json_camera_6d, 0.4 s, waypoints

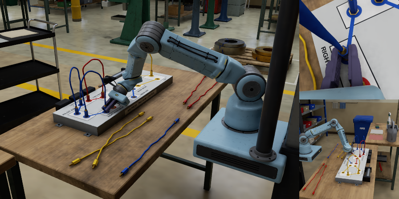R -197 37 1412, -61 72 -33, -71 -30 64, 13. Base. Camera 685, 1 -91 -42
{"arm": {"position": [-0.197, 0.037, 1.412], "rotation": [-0.361, -0.620, -0.697, -0.708, -0.304, 0.637], "gripper": 0.013}, "base": [0.000, 0.000, 0.000]}

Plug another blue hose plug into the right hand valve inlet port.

{"arm": {"position": [-0.196, 0.031, 1.411], "rotation": [-0.353, -0.630, -0.692, -0.708, -0.304, 0.638], "gripper": 0.026}, "base": [0.000, 0.000, 0.000]}
